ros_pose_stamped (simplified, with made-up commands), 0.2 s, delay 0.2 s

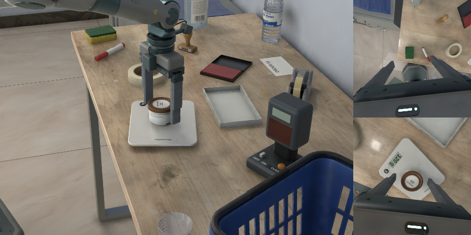R 528 -610 56, 0 0 -100, 0 -100 0, 111. L 706 -38 288, 0 0 -100, 0 -100 0, 128. Camera -184 -1673 796, 50 70 -51, 82 -58 0
right_pose: {position: {x: 0.5278, y: -0.6097, z: 0.0560}, orientation: {x: -1.000, y: 0.000, z: 0.002, w: 0.002}}
right_gripper: {position: 0.1110}
left_pose: {position: {x: 0.7062, y: -0.0376, z: 0.2882}, orientation: {x: -1.000, y: 0.000, z: 0.001, w: 0.001}}
left_gripper: {position: 0.1280}

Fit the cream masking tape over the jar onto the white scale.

right_pose: {position: {x: 0.5329, y: -0.5989, z: 0.0942}, orientation: {x: -1.000, y: 0.000, z: 0.001, w: -0.001}}
right_gripper: {position: 0.1280}
left_pose: {position: {x: 0.7062, y: -0.0373, z: 0.2883}, orientation: {x: -1.000, y: 0.000, z: 0.001, w: 0.000}}
